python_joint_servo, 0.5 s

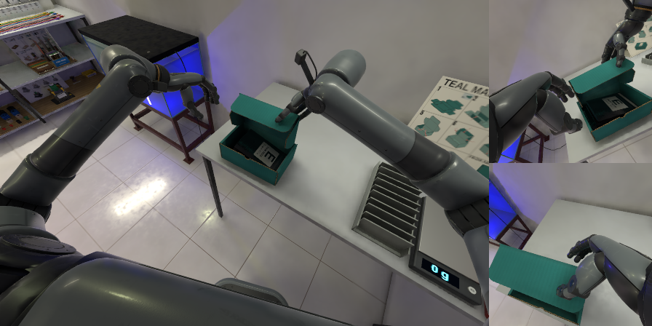R joints 57 40 -48 105 55 -79 101, 619 4 998, -11 60 -79, 87 -33 -36, 64, tips 18 7 124, 27 87 125, 6 88 125, -16 87 121. L joints 13 60 0 124 73 -64 19, 559 236 1034, 10 -34 -94, -90 36 -23, 49, tips 17 -14 123, 27 -80 125, 6 -80 124, -16 -80 121. Torso joints 631. Base. Camera 122 17 1378, 59 14 -79, 23 -97 0
right.servo_j([0.988, 0.706, -0.834, 1.829, 0.954, -1.380, 1.765])
right.gripper.move(0.064)
right.move_thumb(0.018, 0.007, 0.124)
right.move_index(0.027, 0.087, 0.125)
right.move_middle(0.006, 0.088, 0.125)
right.move_ring(-0.016, 0.087, 0.121)
left.servo_j([0.234, 1.049, -0.003, 2.166, 1.270, -1.125, 0.335])
left.gripper.move(0.049)
left.move_thumb(0.017, -0.014, 0.123)
left.move_index(0.027, -0.080, 0.125)
left.move_middle(0.006, -0.080, 0.124)
left.move_ring(-0.016, -0.080, 0.121)
torso.move(0.631)
base.move(0.000, 0.000, 0.000)

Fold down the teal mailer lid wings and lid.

right.servo_j([0.880, 0.745, -1.020, 2.046, 0.411, -1.322, 1.922])
right.gripper.move(0.057)
right.move_thumb(0.017, 0.010, 0.124)
right.move_index(0.027, 0.083, 0.125)
right.move_middle(0.006, 0.082, 0.125)
right.move_ring(-0.016, 0.083, 0.121)
left.servo_j([0.616, 1.021, -0.179, 1.757, 1.503, -1.339, 0.149])
left.gripper.move(0.056)
left.move_thumb(0.017, -0.011, 0.123)
left.move_index(0.027, -0.083, 0.125)
left.move_middle(0.006, -0.083, 0.124)
left.move_ring(-0.016, -0.083, 0.121)
